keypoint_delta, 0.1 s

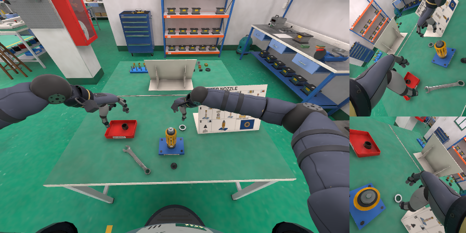R 27 491 457, -2 100 0, -50 -1 86, 59, tips 15 12 124, 24 86 126, 6 87 125, -10 41 65, -22 39 59. L -239 376 337, 0 100 0, -49 0 -87, 80, tips 15 1 125, 24 -94 126, 6 -94 125, -10 -41 67, -21 -39 60. Base. Head 0 48. Camera 686, 0 74 67, 100 0 0

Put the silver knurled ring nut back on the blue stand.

R510500517491501492509500513t500494500i500501500m500500500r500499500l500500501 L500500500t500500500i500500500m500500500r500500500l500500500
